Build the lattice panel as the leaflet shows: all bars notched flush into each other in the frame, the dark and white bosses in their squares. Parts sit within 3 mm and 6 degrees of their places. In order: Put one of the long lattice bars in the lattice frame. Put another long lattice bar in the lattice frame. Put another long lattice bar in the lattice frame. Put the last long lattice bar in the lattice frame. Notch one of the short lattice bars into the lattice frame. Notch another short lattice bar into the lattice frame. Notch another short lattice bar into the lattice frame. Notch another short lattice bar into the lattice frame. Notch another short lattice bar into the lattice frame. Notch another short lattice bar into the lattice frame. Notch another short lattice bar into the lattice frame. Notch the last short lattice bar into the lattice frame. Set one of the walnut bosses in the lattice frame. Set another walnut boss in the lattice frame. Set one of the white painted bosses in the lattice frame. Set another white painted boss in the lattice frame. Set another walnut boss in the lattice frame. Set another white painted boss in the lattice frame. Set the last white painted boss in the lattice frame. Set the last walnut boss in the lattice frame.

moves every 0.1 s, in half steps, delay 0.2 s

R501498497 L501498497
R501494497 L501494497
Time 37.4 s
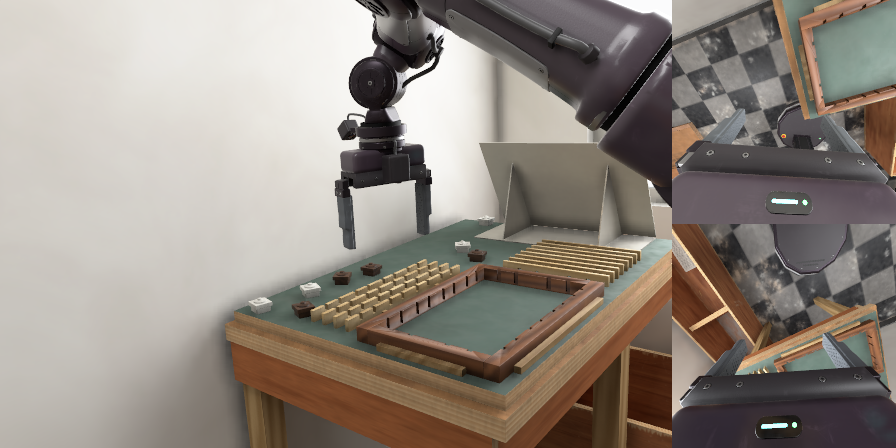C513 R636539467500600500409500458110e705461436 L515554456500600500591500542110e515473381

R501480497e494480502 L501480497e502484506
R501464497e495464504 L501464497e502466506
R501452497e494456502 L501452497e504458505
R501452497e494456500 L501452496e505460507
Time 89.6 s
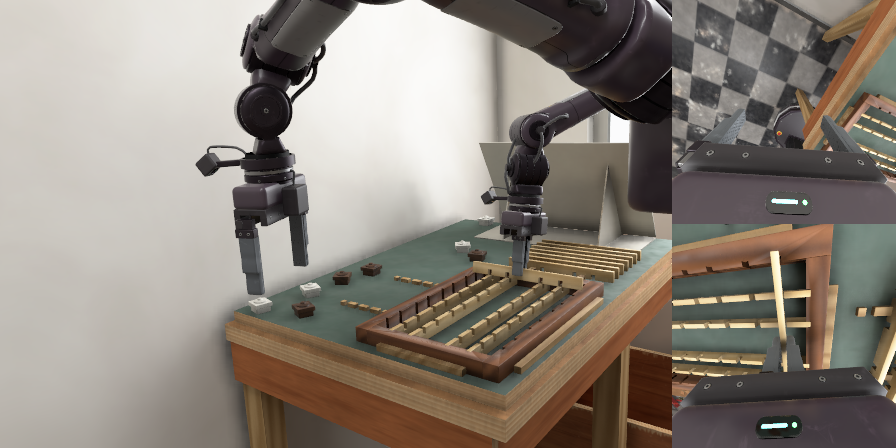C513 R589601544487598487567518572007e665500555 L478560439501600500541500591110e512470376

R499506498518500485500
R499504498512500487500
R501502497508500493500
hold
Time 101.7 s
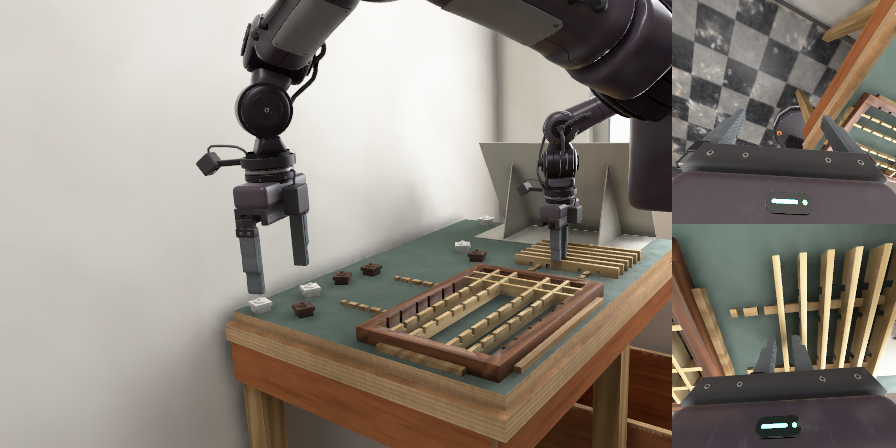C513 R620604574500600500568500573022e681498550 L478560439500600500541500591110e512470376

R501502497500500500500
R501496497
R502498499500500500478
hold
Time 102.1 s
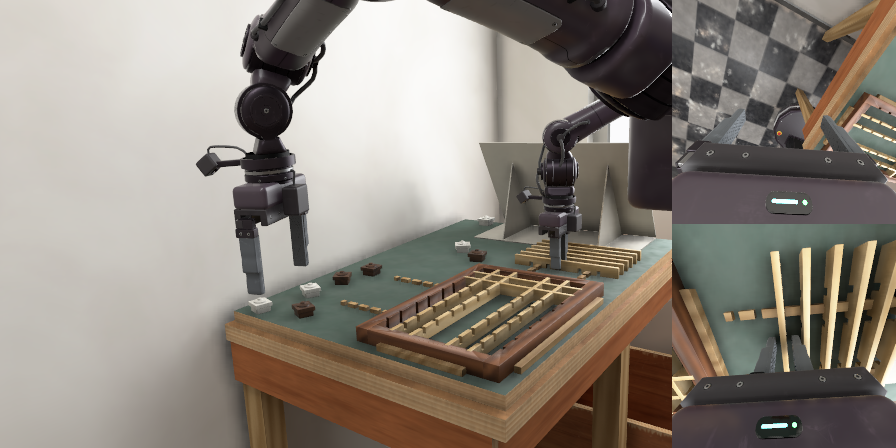C513 R620608574500600500568500573022e679499551 L478560439500600500541500591110e511470376

hold
hold
hold
hold
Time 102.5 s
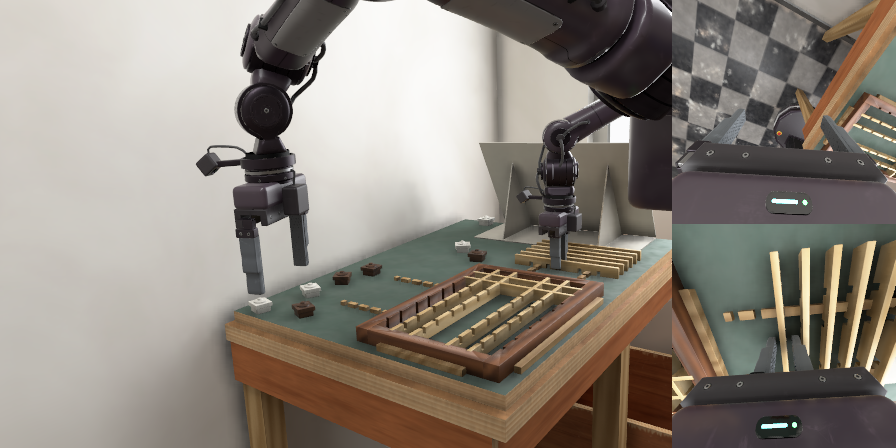C513 R620608575500600500568500573020e679499551 L478560439501600500541500591110e511470376

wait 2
R501496497
R501486497
R499476498
R502462499
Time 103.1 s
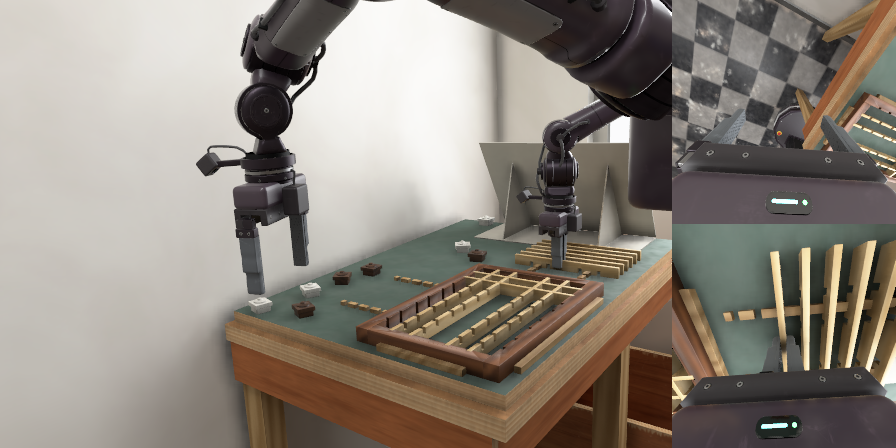C513 R620608574500600500568500573007e679499551 L478560439500600500541500591110e511470376

R498454494
R482454479499500503500
R462462460495500504500
R444472444493500505500
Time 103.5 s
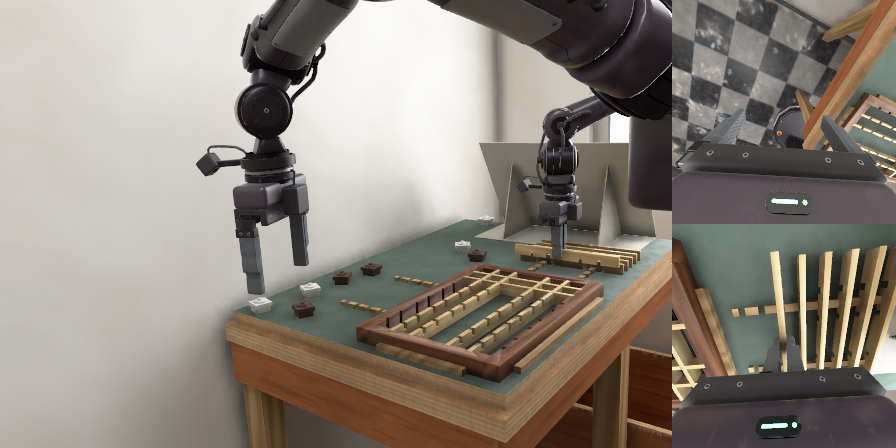C513 R620600574500600500568500573007e682498550 L478560439500600500541500591110e511470376

R433482433495500504500e459488515
R429488426495500504500
R427492426494500506500
R427496426492500507500
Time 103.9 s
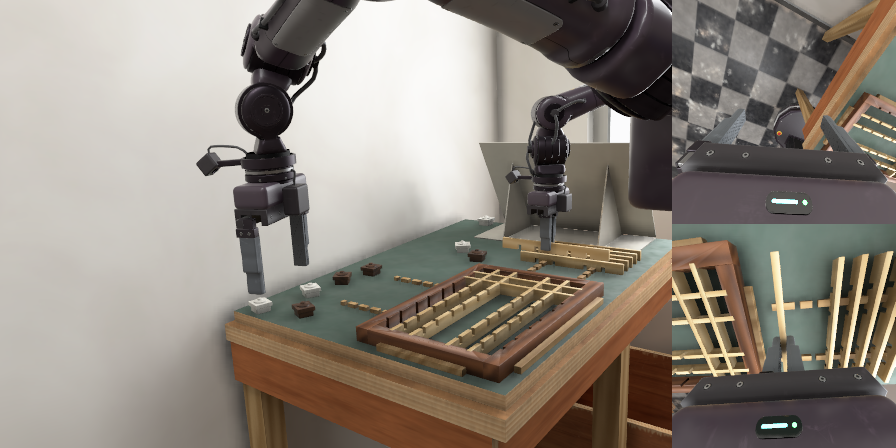C513 R609594563497600497568505573007e678496552 L478560439500600500541500591110e511470376

R429500426494500506500
R427502426494500506500e434500511
R427506428494500506500e426500507
R431510431494500506500
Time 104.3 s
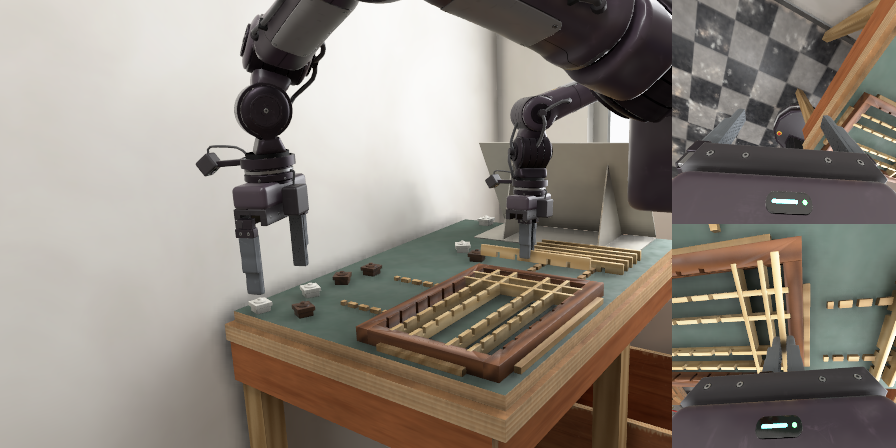C513 R592593547493599492568511573007e666496555 L478560439500600500541500591110e512470376

R436516436494500506500
R455522452
R472522470497500503500
R488514485
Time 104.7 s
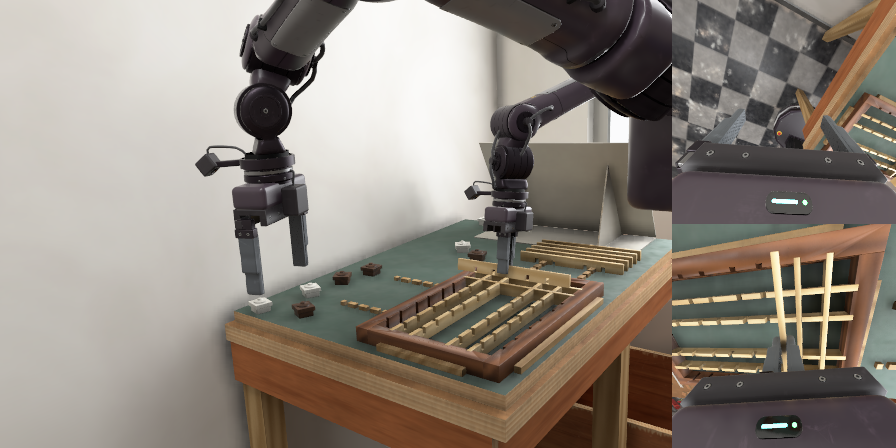C513 R576596531489599487567517572007e651498556 L478560439501600500541500591110e512470376

hold
hold
hold
hold
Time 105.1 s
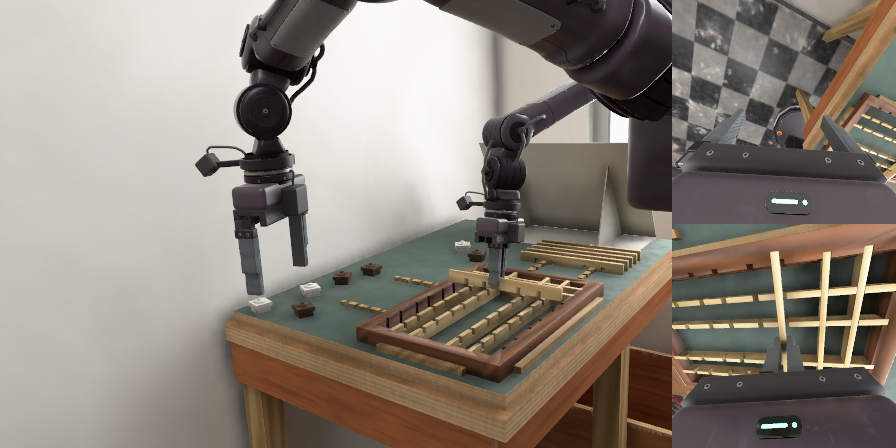C513 R572599527487598486567519572007e646500555 L478560439501600500541500591110e512470376

hold
R503498501
hold
R504498501
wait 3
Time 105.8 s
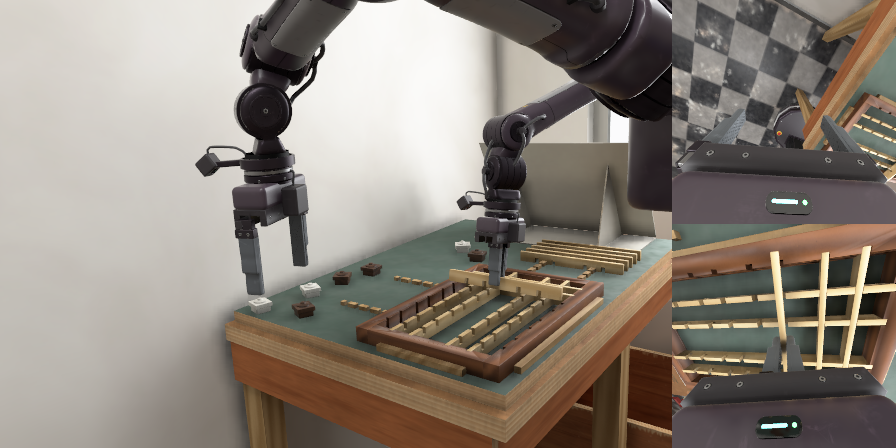C513 R572599528487598486567519572007e647500555 L478560439501600500541500591110e512470376

R503508501
R503514501
R506508498
R507502495
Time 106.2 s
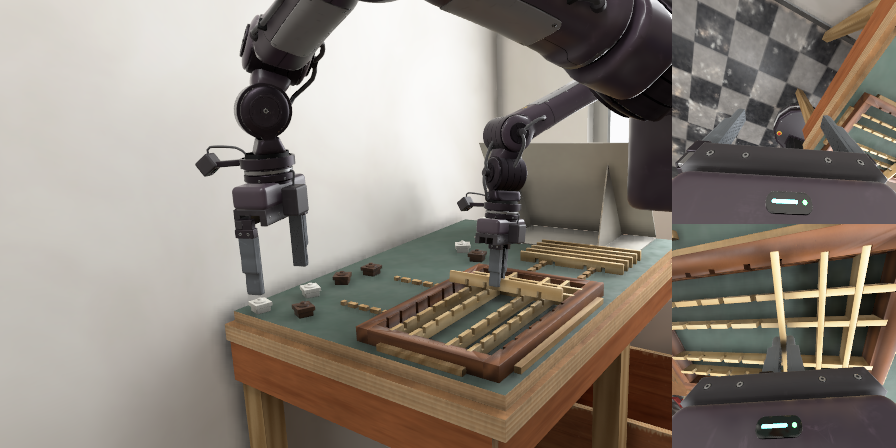C513 R573601528488598486567519572007e647500555 L478560439501600500541500591110e512470376

R506502500502500499500
R504502505504500499500
R501504504512500491500
R500506500518500485500
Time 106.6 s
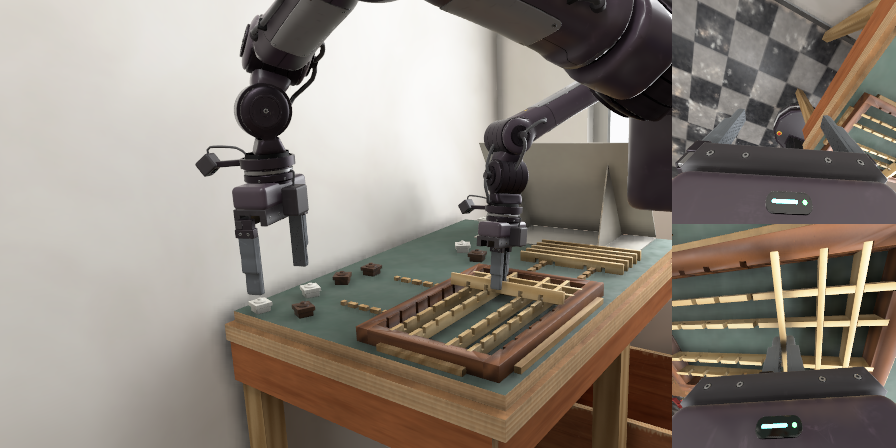C513 R573601528488598487567518572007e647501555 L478560439501600500541500591110e512470376

R499506498517500483500
R501504497512500487500
R502502499508500493500
hold
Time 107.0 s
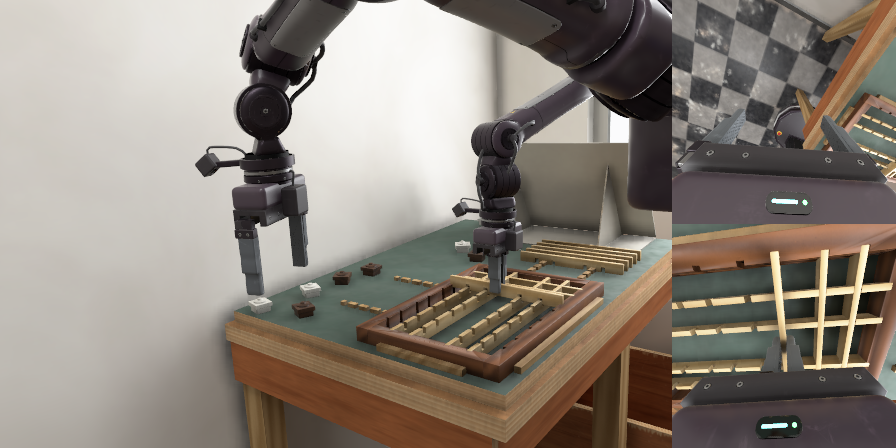C513 R573603528498600498568503573007e637500554 L478560439501600500541500591110e512470376

hold
hold
R502508499
R502516499
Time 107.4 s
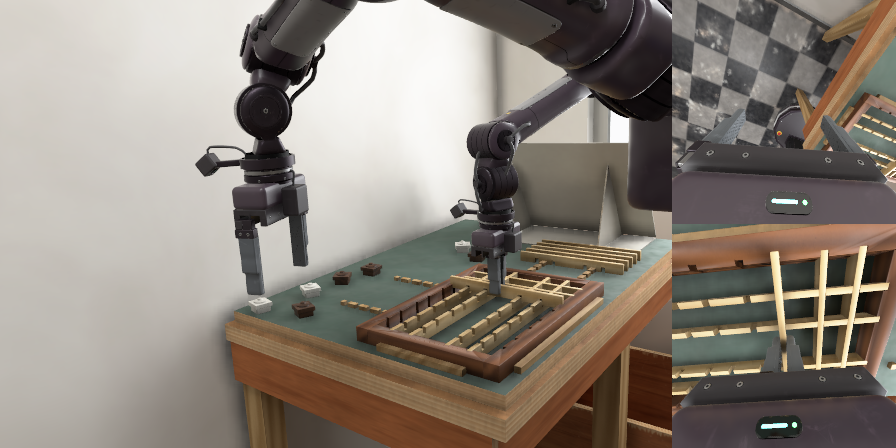C513 R573603528500600500568500573007e634500553 L478560439501600500541500591110e512470376

R502518499
R503514501
R503508501
R502502499
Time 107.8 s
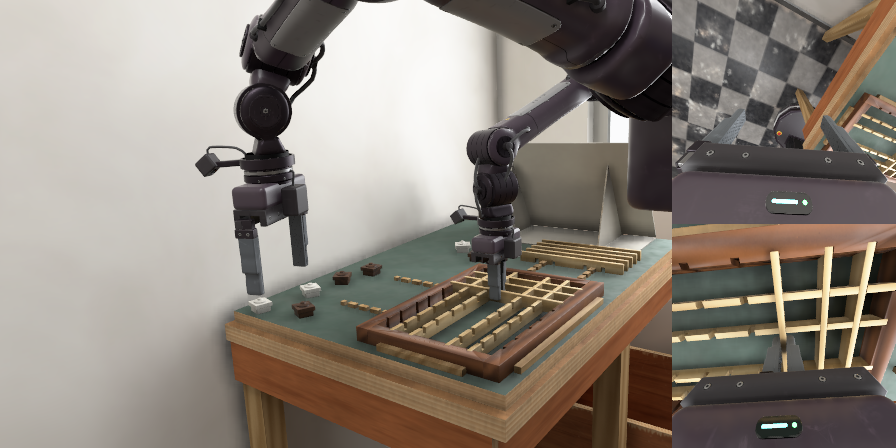C513 R573606528500600500568500573007e633502553 L478560439501600500541500591110e512470376

hold
hold
R502502499501500502515
hold
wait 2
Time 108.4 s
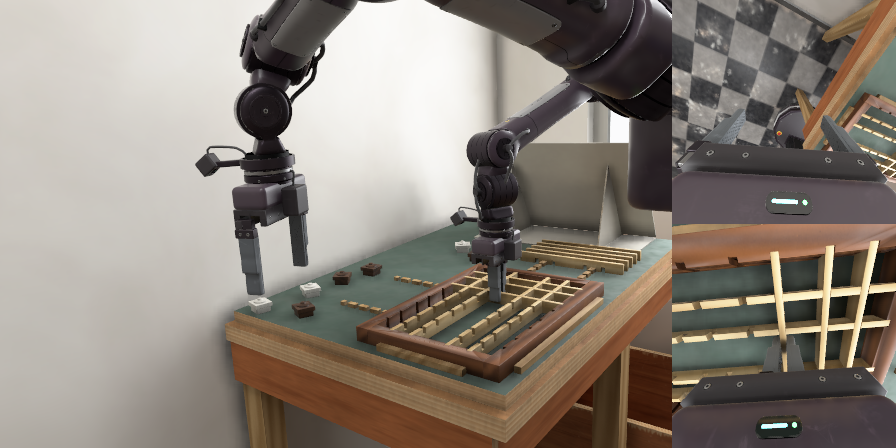C513 R573607528500600500568500573007e633502553 L478560439501600500541500591110e512470376

hold
hold
R502486499
R502466499e501476502
R510452509
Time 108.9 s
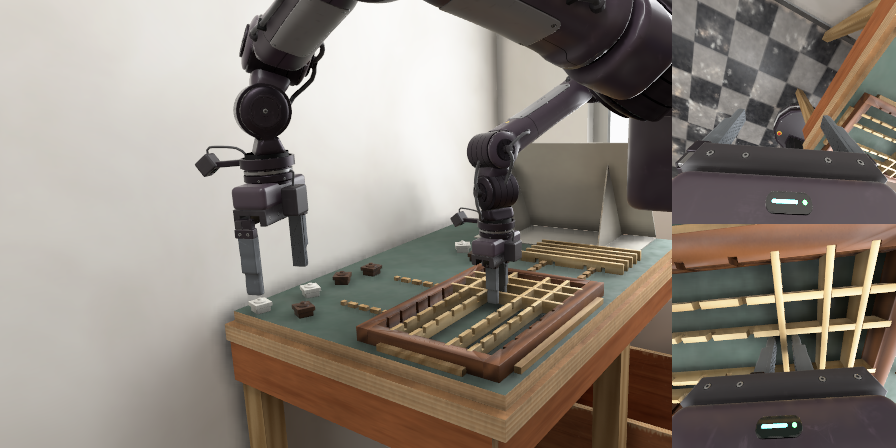C513 R573607528500600500568500573022e633503553 L478560439501600500541500591110e512470376

R525450523
R544456539
R561466557
R571474568
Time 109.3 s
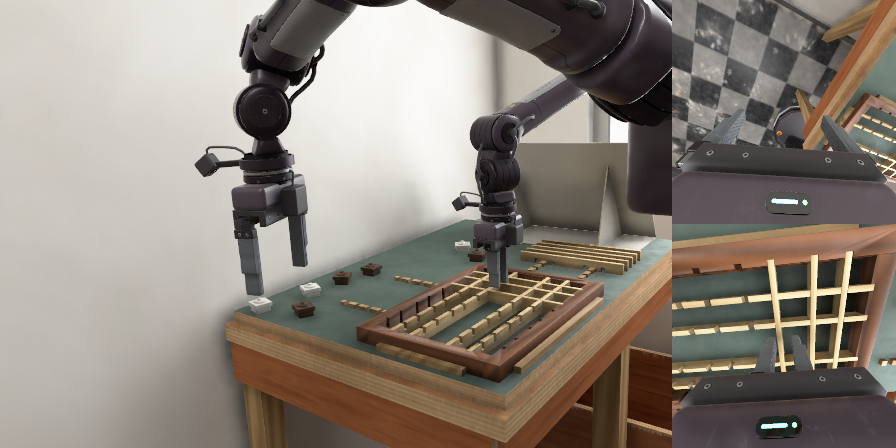C513 R575598530500600500568500573022e637497554 L478560439501600500541500591110e512471375

R574484569
R574490569
R572494570e569494492
R572496570
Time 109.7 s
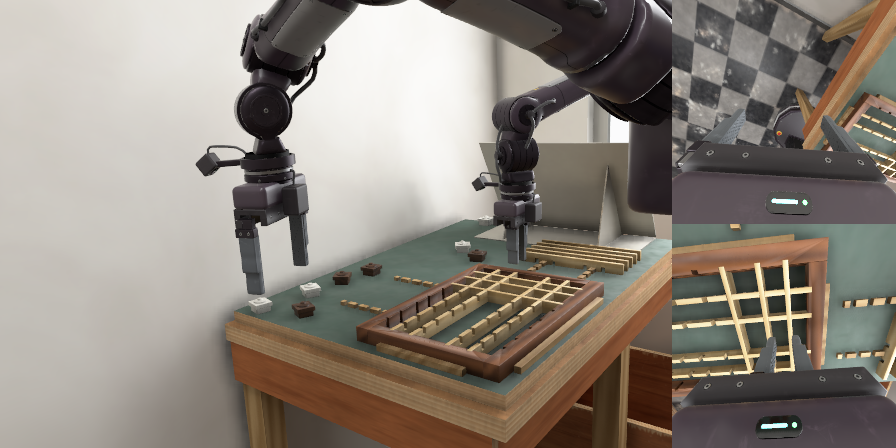C513 R589593544499600500568500573022e656494556 L478560439501600500541500591110e512471375

R572498570
R572504570
R572508570
R571512568
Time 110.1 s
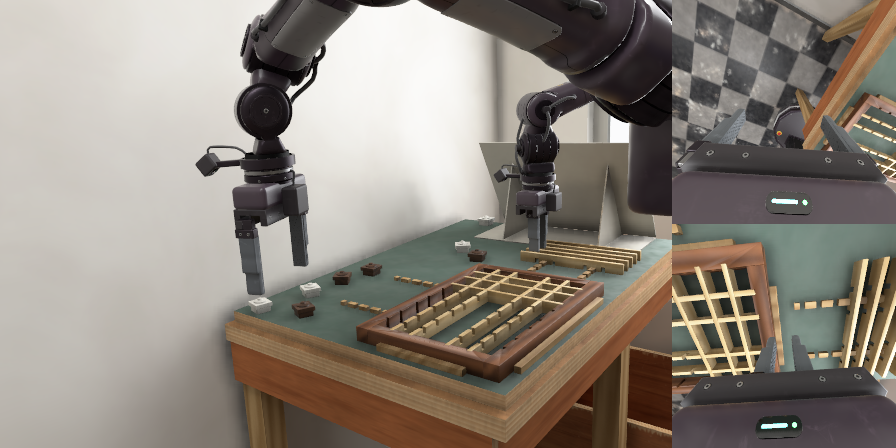C513 R605592560499600500568500573022e673494553 L478560439501600500541500591110e512471375

R568518565
R556524554e515504495
R538526535e496500499
R519520519
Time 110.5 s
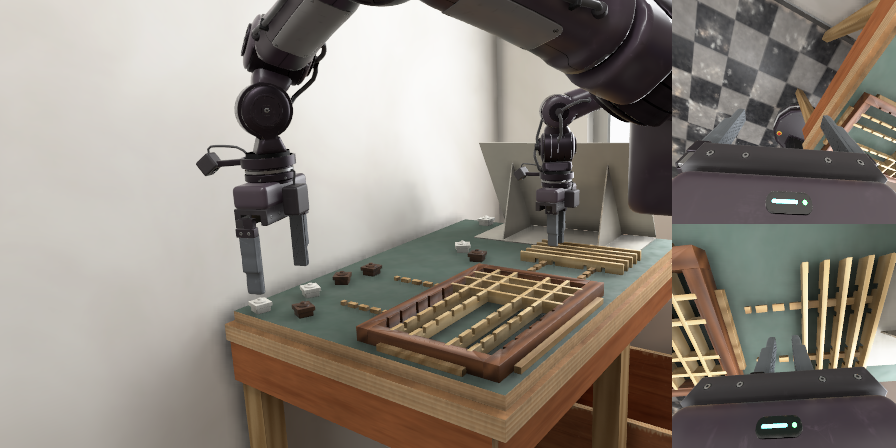C513 R620595575499600500568501573022e684497549 L478560439500600500541500591110e512471376

R506508504
R501500497
hold
hold
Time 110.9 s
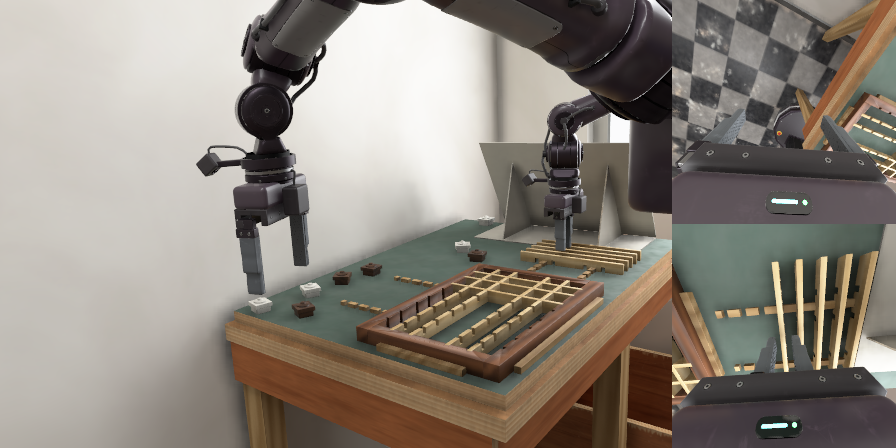C513 R625599581500600500568500573022e684497549 L478560439501600500541500591110e512470376

hold
hold
R499498496
hold
hold
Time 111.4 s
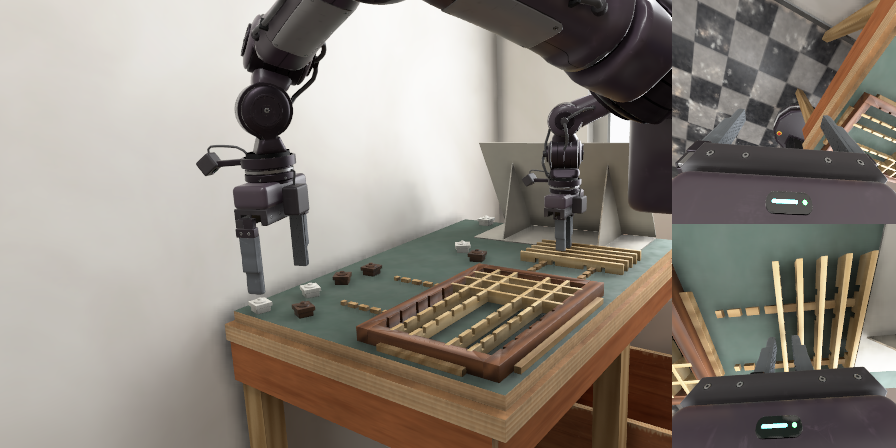C513 R625599581500600500568500573022e684497549 L478560439500600500541500591110e512470376

hold
R502516495
R502534493
R502538495
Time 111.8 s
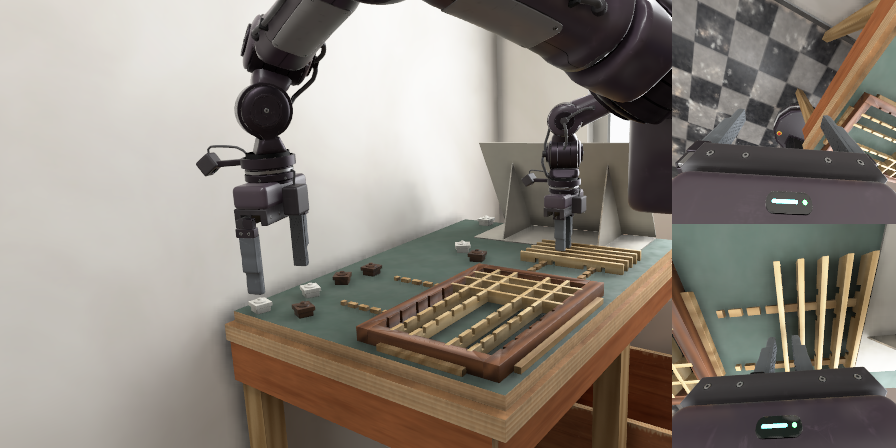C513 R625600580499600500568500573022e684497549 L478560439500600500541500591110e512470376

R501530497
R501516497
R501504497
hold
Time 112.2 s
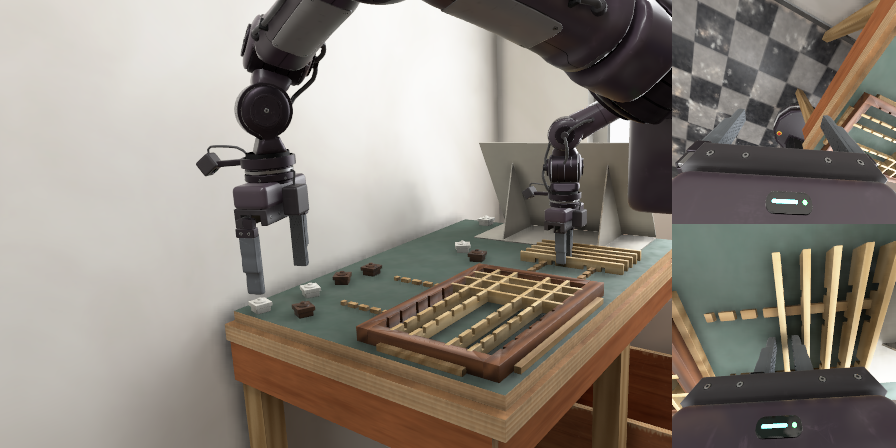C513 R625607580500600500568500573022e682499550 L478560439500600500541500591110e512470376

R502498499500500500478
hold
hold
hold
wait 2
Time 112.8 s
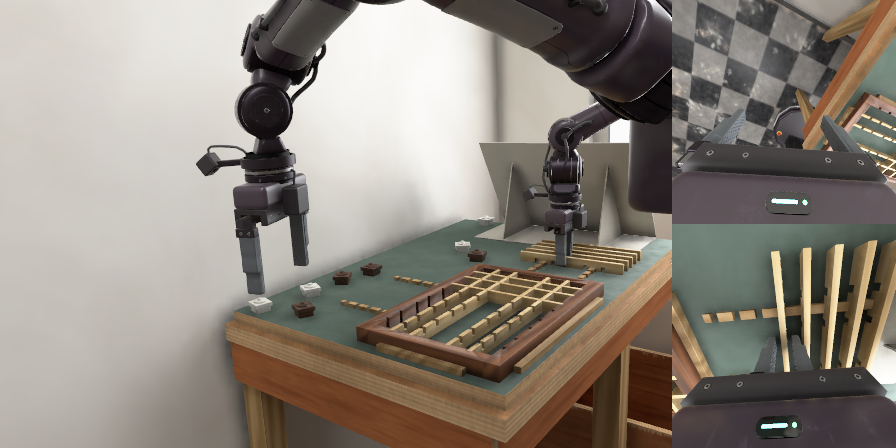C513 R625608580500600500568500573020e682499550 L478560439500600500541500591110e512470376

R501496497
R501488497
R499476498
R499462498
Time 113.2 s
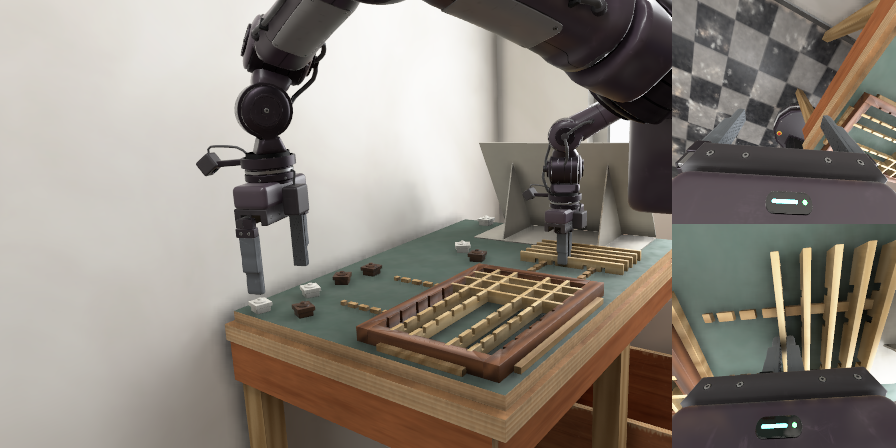C513 R625608580500600500568500573007e682499550 L478560439500600500541500591110e512470376

R498452494
R481452477498500501500
R461460457496500501500
R440472439495500504500
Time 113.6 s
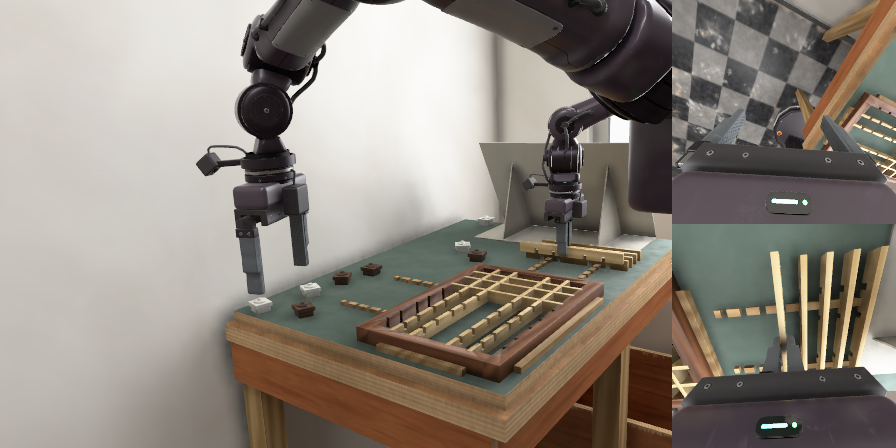C513 R625600580500600500568500573007e685497549 L478560439500600500541500591110e512470376

R427480426495500504500
R425488421495498504500
R425492421494500506500
R423494421494500506500
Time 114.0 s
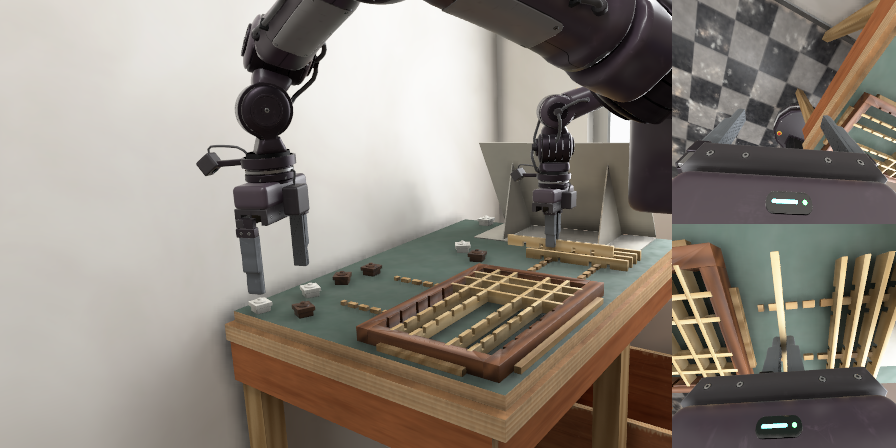C513 R613594567497600497568504573007e680496551 L478560439500600500541500591110e512470376

R423496421495500504500e432492518
R423498421496500506500
R423500421494500506500
R425504421493500505500
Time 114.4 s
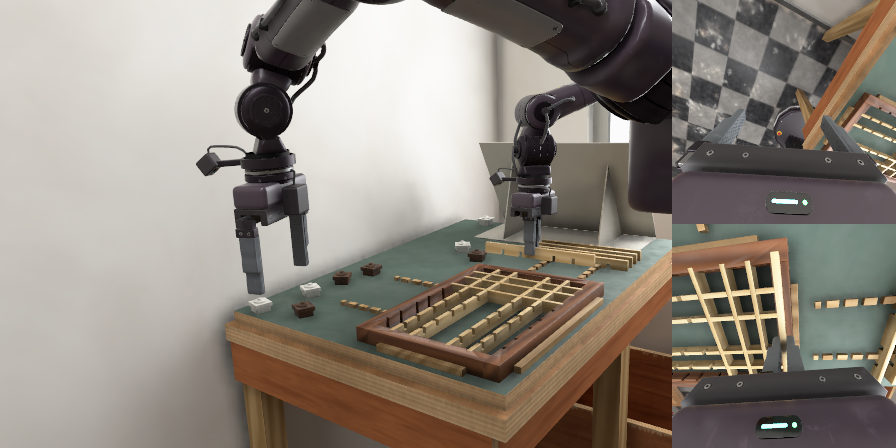C513 R595592550494600493568509573007e668496554 L478560439500600500541500591110e512470376

R425508423496500506500
R427512426496500506500e418510497
R433518431495500504500e420512495
R449522448495500504500
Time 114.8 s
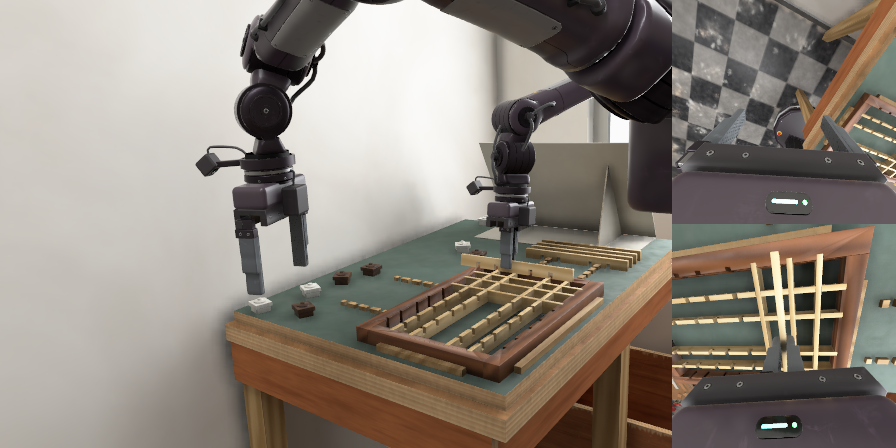C513 R578594533490599489567515573007e652497556 L478560439501600500541500591110e512470376

R469524467497500503500
R486514484
hold
hold
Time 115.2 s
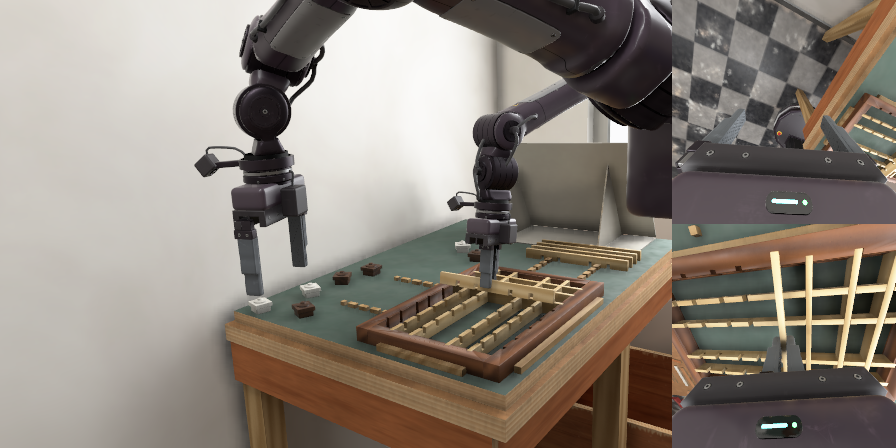C513 R566599521488598486567518572007e639501554 L477560439501600500541500591110e512471375

hold
hold
hold
R503498503
hold
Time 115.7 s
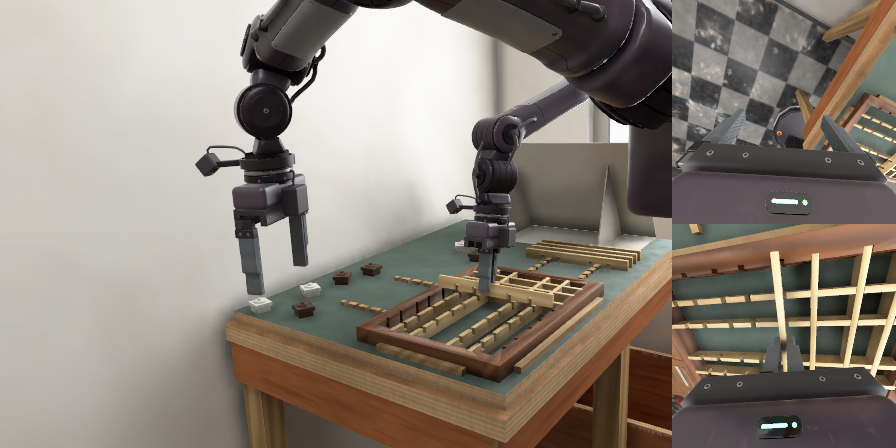C513 R566599520487598486567519572007e638501554 L478560439501600500541500591110e512471375

hold
R504500501
hold
hold
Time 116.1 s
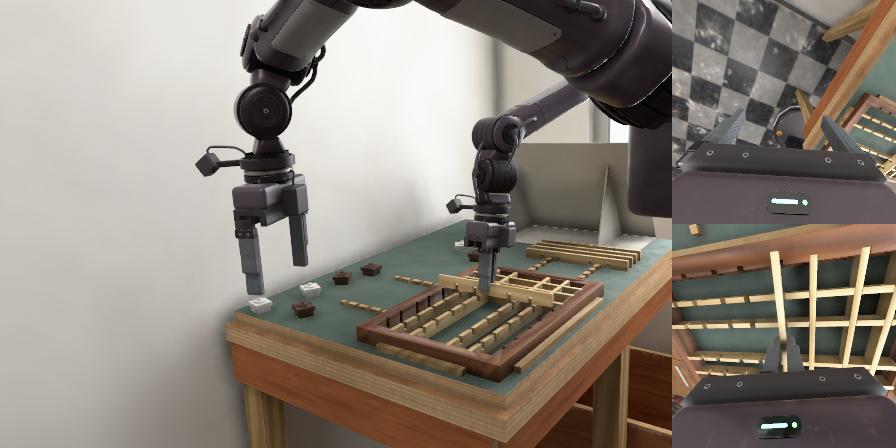C513 R566599521487598486567519572007e638501554 L478560439501600500541500591110e512471375

R502506499
R504512499
R505510496
R509504497
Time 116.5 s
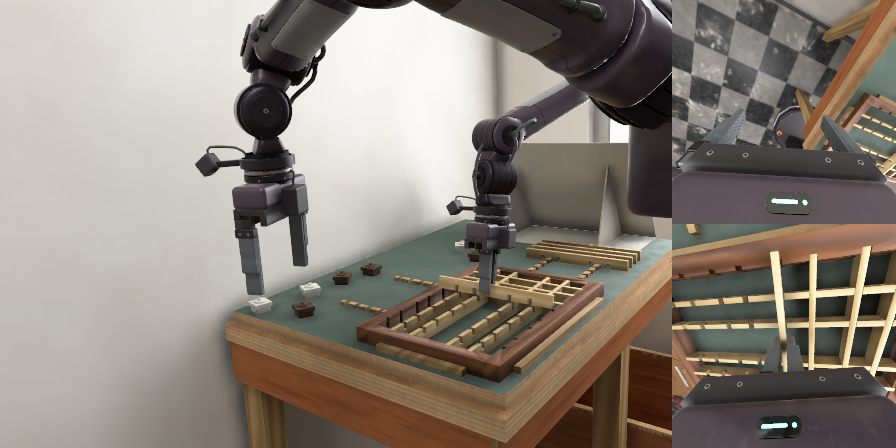C513 R566600521488598486567519572007e638501554 L478560439501600500541500591110e512471375

R509504501
R506504506503500497500
R501504504511500490500
R501506502518500485500
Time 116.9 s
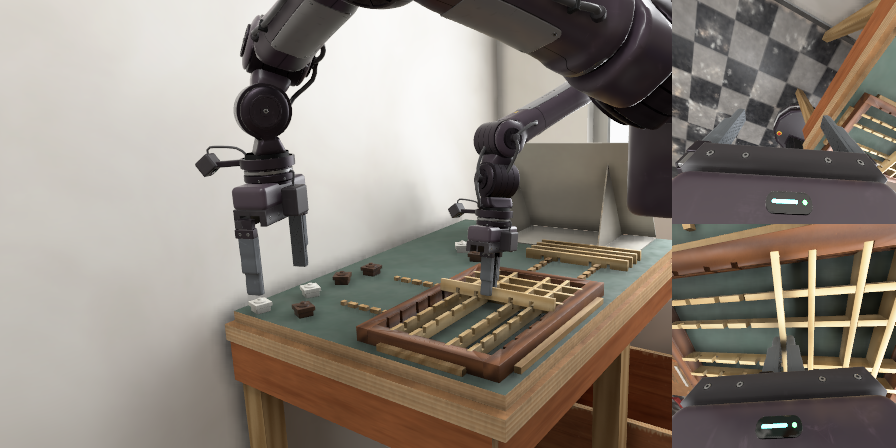C513 R567601520488598486567519572007e639502554 L478560439501600500541500591110e512471375

R500508500518500485500
R502506499514500486500
R502502499508500493500
hold
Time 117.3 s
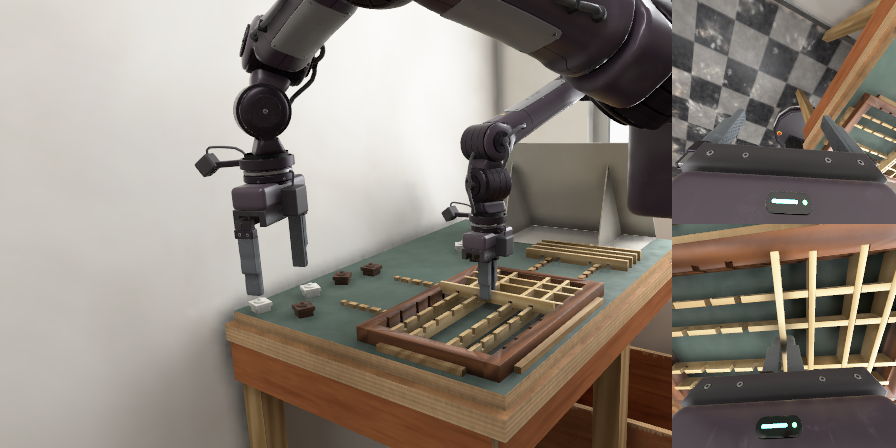C513 R566603520498600498568503573007e629502552 L478560439501600500541500591110e512471375

hold
R502506499
R502516499
R502518499
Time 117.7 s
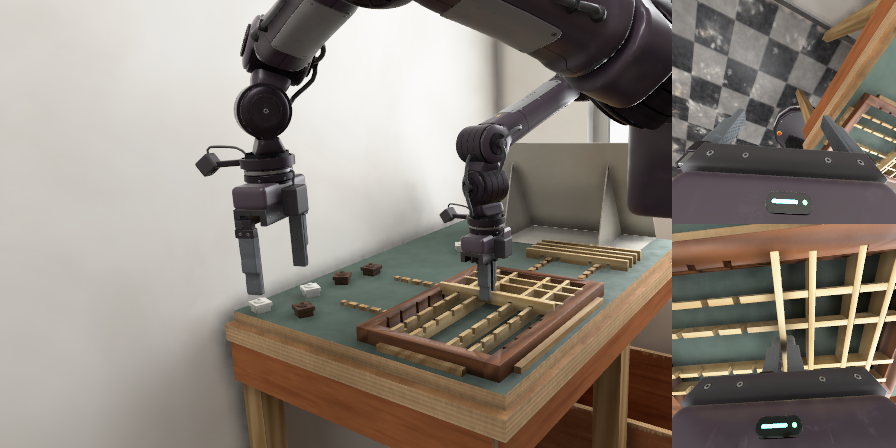C513 R566603520500600500568500573007e626501550 L478560439501600500541500591110e512471375

R502516499
R503508501
R503504501
hold
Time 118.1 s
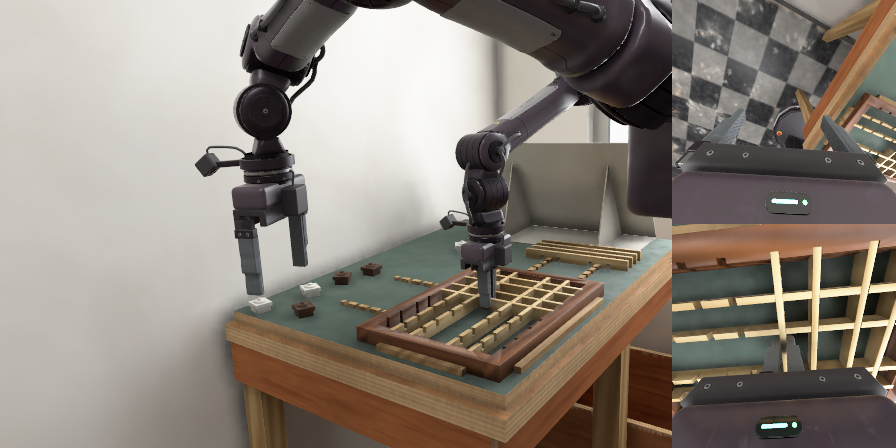C513 R566607520500600500568500573007e625503550 L478560439501600500541500591110e512471375

hold
R503504501500500500515
hold
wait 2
R504496499
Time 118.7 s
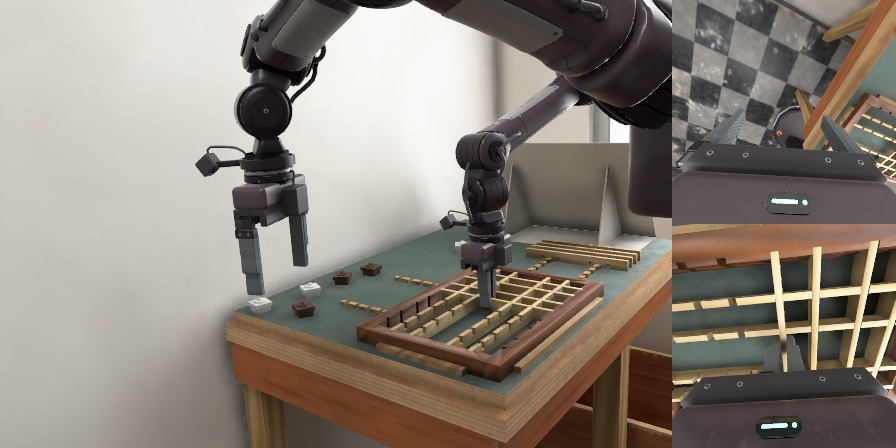C513 R566607520500600500568500573012e625504550 L478560439501600500541500591110e512471376

R504476499
R505456502
R519448517
R537450533
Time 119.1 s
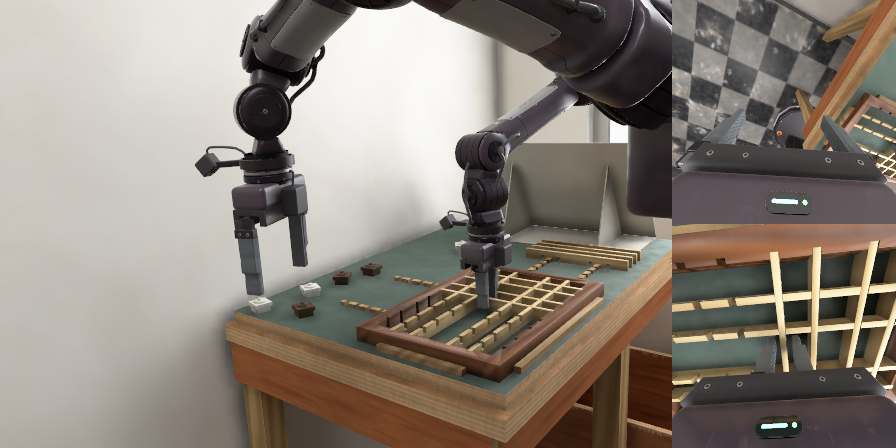C513 R566606520500600500568500573022e625503550 L478560439501600500541500591110e512471375

R556460554e571470521
R571470568e588474519
R578478574e592484514
R578486574e587492507
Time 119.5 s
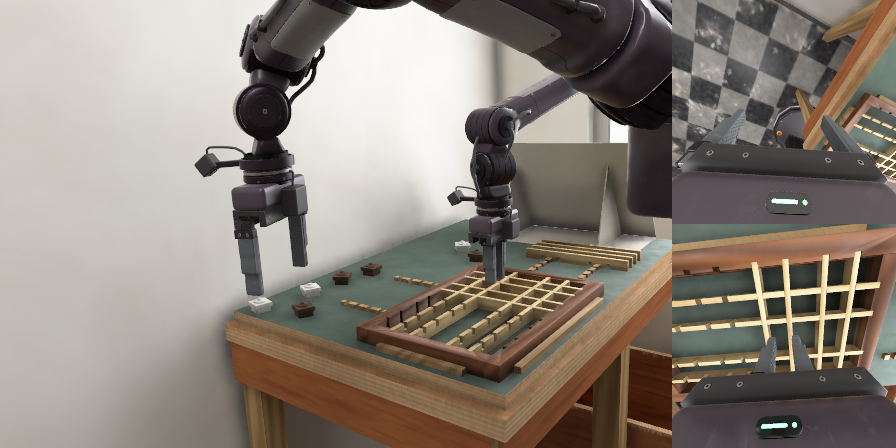C513 R573595528500600500568500573022e636497554 L478560439501600500541500591110e512471375

R576490575e585494501
R576494575e586498497
R576496575e576502492
R576498577e568504488
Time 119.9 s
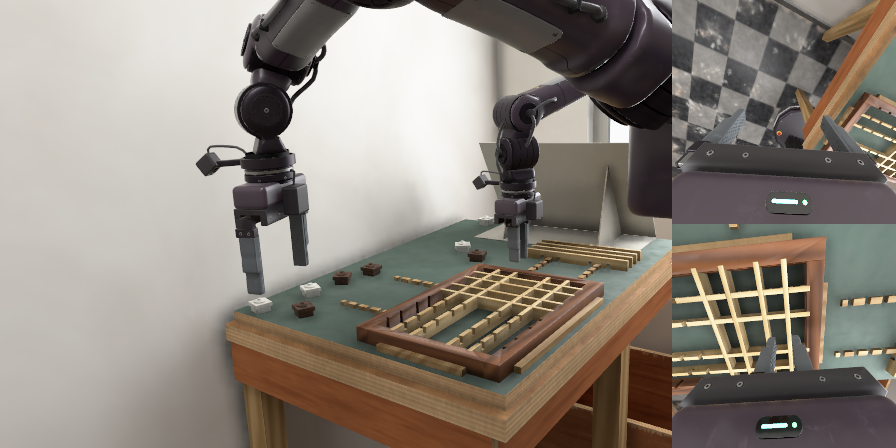C513 R590592544500600500568500573022e657494555 L478560439501600500541500591110e512471375

R578502574e565506485
R576504575e556508484
R576506575e550506484
R575508573
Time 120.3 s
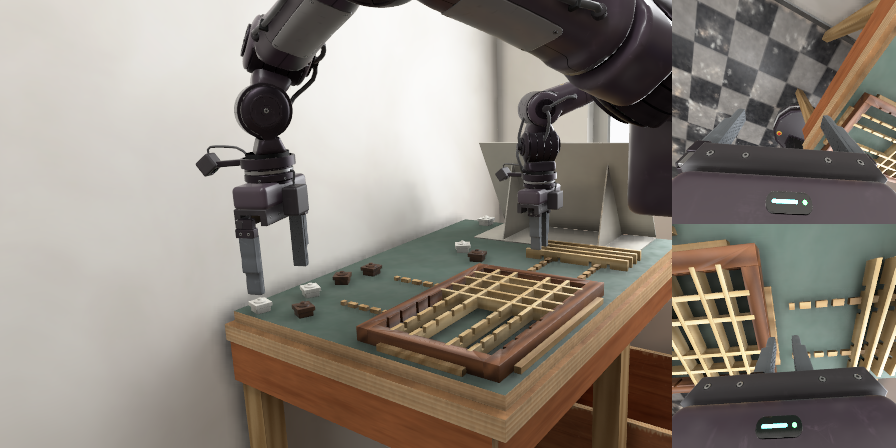C513 R606592562500600500568500573022e675495553 L478560439501600500541500591110e512471375

R573516572
R569522567
R551526548
R530526530
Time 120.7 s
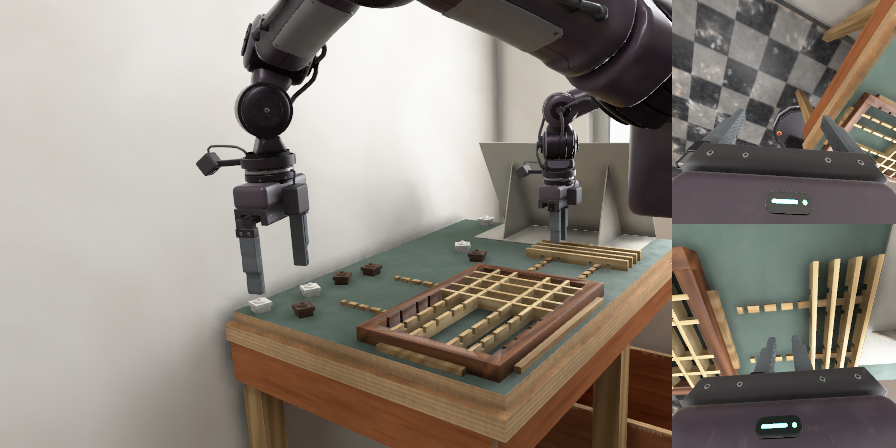C513 R623594578500600499568500573022e685497549 L478560439500600500541500591110e512471375

R515516512
R503504501
R501498497
hold
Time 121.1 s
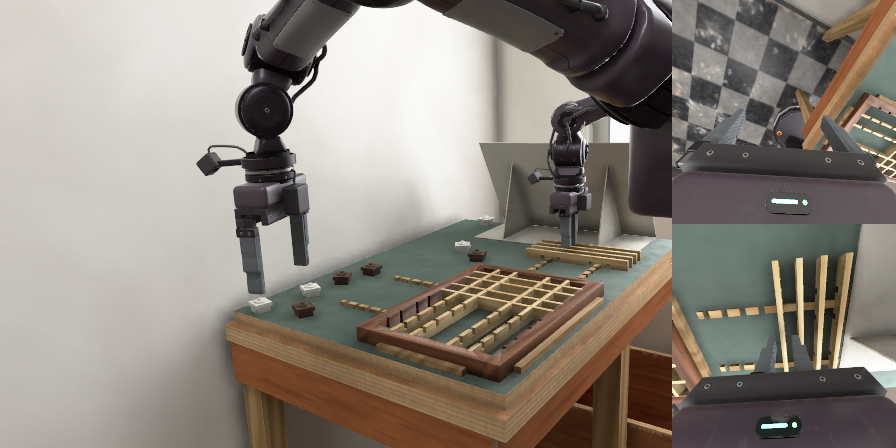C513 R631599586500600499568500573022e686498548 L478560439500600500541500591110e512471376

hold
hold
R499498496
hold
hold
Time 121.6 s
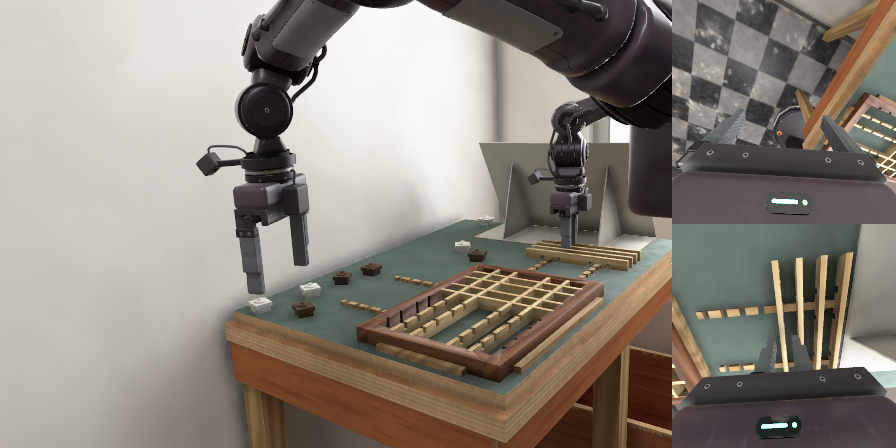C513 R631599586500600500568500573022e686498548 L478560439500600500541500591110e512471376

hold
R501516496
R502534493
R502538493
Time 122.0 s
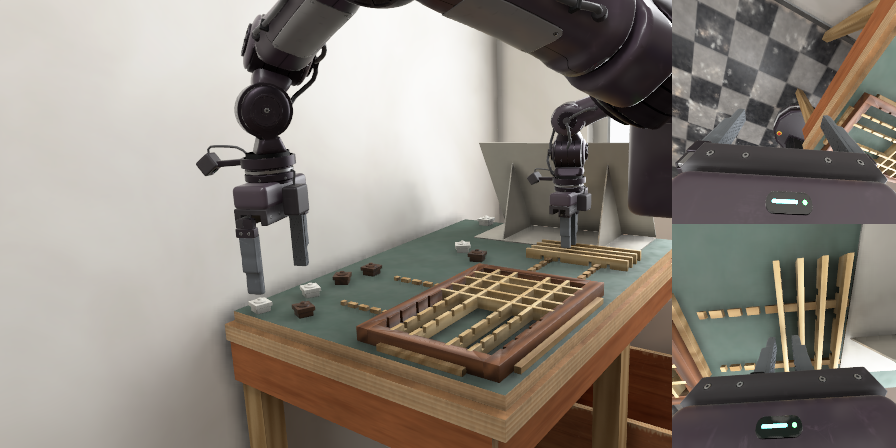C513 R630599586500600500568500573022e686498548 L478560439500600500541500591110e512471376

R501530496
R501516497
hold
hold
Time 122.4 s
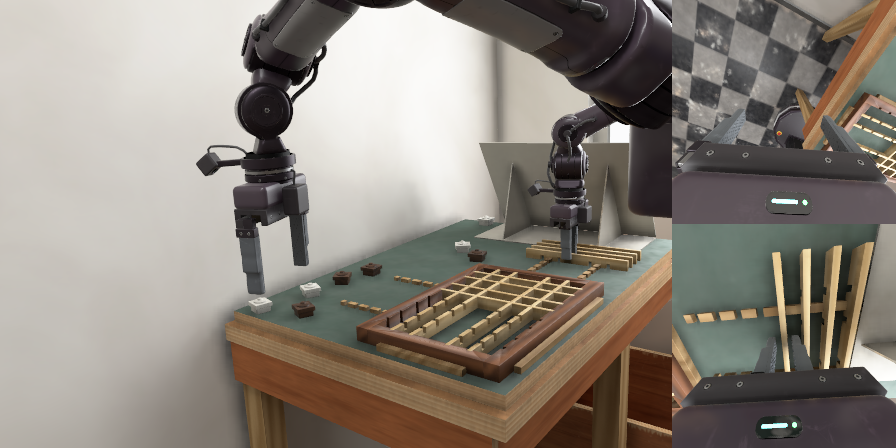C513 R630607585500600500568500573022e684500549 L478560439500600500541500591110e512471376

R501498497501500502478
hold
hold
hold
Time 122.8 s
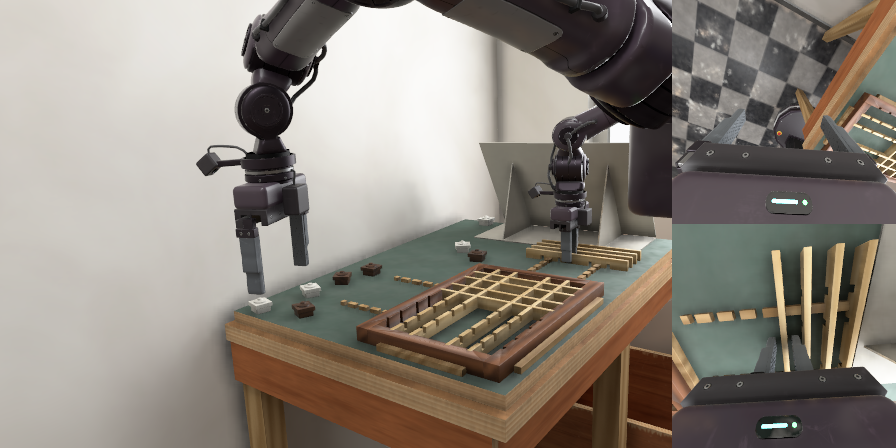C513 R631608585500600500568500573022e684500549 L478560439500600500541500591110e512471375

hold
R499498498
R499496498
R499488498
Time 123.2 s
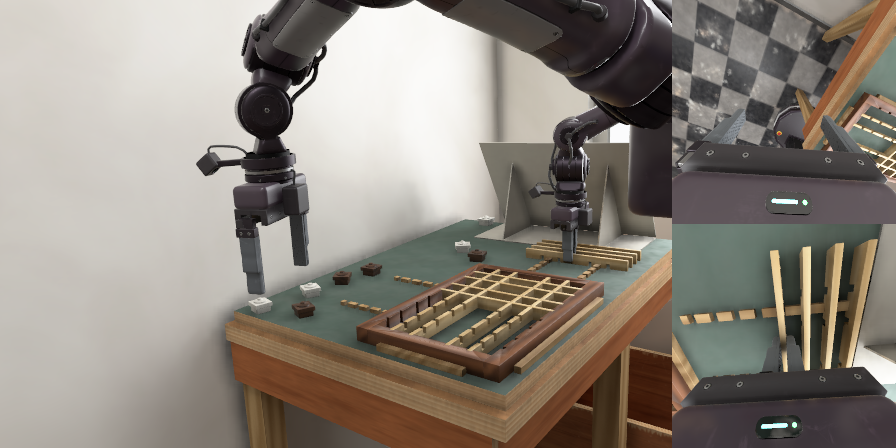C513 R631608585500600500568500573007e684500549 L478560439500600500541500591110e512471376

R499476498
R501460497
R498452494
R481454477
